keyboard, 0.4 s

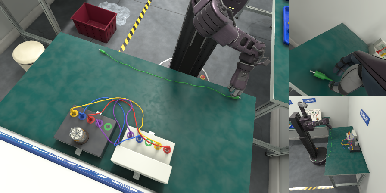R 457 666 367, 7 100 -3, -33 0 -95, 19, tips 13 23 104, 20 55 105, 5 55 105, -8 34 55, -18 33 50. Base. Camera 713, 5 90 44, 100 -6 0

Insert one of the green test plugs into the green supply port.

> d18 f20 s9 i1 q11 x8 thumb 0 4 -1 index -1 -2 -1 middle 0 -2 0 ring 0 0 -1 little 0 0 -1
